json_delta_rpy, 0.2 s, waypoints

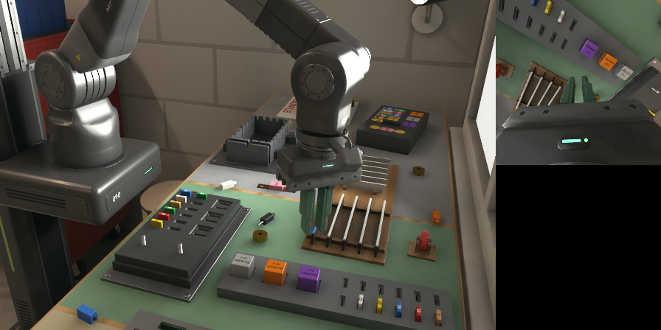R 599 -182 88, -1 0 -100, -79 -62 1, 13. Base. Camera 697 -773 466, -29 85 -43, 95 33 0

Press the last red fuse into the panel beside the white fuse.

{"arm": {"position": {"x": 59.6, "y": -26.8, "z": -1.0}, "rotation": {"roll": -0.2, "pitch": -0.6, "yaw": -13.5}}, "base": {"forward": -0.1, "left": -0.1, "turn_left": 0.0}}
